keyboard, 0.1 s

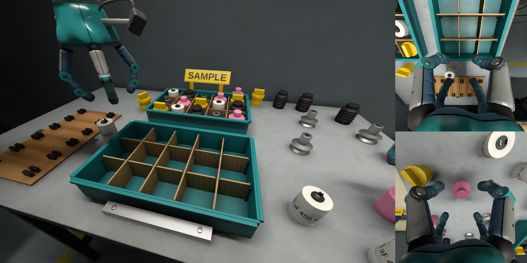R 359 182 126, 0 100 0, -53 0 85, 81, tips 0 -47 123, 47 0 123, 0 47 123, -47 0 124. L -168 104 271, 0 100 1, 53 1 -85, 56, tips 0 35 123, 35 0 123, 0 -35 123, -34 0 123. Base. Head 14 37. Camera 285, 0 60 80, 100 0 0

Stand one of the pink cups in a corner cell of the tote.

L> a22 r5 w7 x1
